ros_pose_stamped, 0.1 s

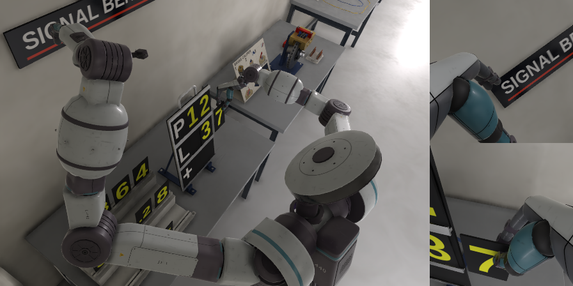R 780 -370 328, -24 40 -88, 97 17 -18, 0, tips 21 47 153, 30 66 154, 6 67 154. L 717 338 962, 50 0 -87, -87 0 -50, 119, tips 21 14 152, 30 -130 154, 6 -130 154. Camera -5 595 1511, 40 -50 -77, -68 -73 11
right_pose: {position: {x: 0.7801, y: -0.3702, z: 0.3283}, orientation: {x: -0.640, y: -0.730, z: -0.075, w: 0.228}}
right_gripper: {position: 0.0000}
right_thumb: {thumb_x: 0.0214, thumb_y: 0.0466, thumb_z: 0.1529}
right_index: {index_x: 0.0297, index_y: 0.0657, index_z: 0.1545}
right_middle: {middle_x: 0.0055, middle_y: 0.0675, middle_z: 0.1536}
left_pose: {position: {x: 0.7168, y: 0.3385, z: 0.9621}, orientation: {x: -0.684, y: 0.683, z: -0.179, w: 0.183}}
left_gripper: {position: 0.1190}
left_thumb: {thumb_x: 0.0214, thumb_y: 0.0135, thumb_z: 0.1519}
left_index: {index_x: 0.0299, index_y: -0.1296, index_z: 0.1536}
left_middle: {middle_x: 0.0058, middle_y: -0.1301, middle_z: 0.1545}

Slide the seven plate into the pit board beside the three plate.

right_pose: {position: {x: 0.7800, y: -0.3692, z: 0.3281}, orientation: {x: -0.640, y: -0.730, z: -0.074, w: 0.227}}
right_thumb: {thumb_x: 0.0225, thumb_y: 0.0571, thumb_z: 0.1495}
right_index: {index_x: 0.0297, index_y: 0.0583, index_z: 0.1518}
right_middle: {middle_x: 0.0057, middle_y: 0.0658, middle_z: 0.1527}
left_pose: {position: {x: 0.7176, y: 0.3384, z: 0.9616}, orientation: {x: -0.684, y: 0.683, z: -0.179, w: 0.183}}
